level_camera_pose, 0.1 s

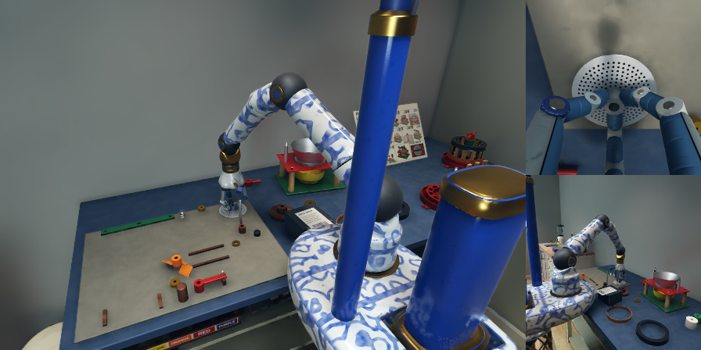R -111 656 1000, 1 100 0, -99 1 13, 14, tips 0 -14 145, 13 9 145, -13 10 145. Base. Camera 686, 0 47 88, 100 0 0
R472664500501600500401501513014t500500500i500500500m500500500 B500500500

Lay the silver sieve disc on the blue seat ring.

R472660500501600500401501513029t500530479i465478467m534478467
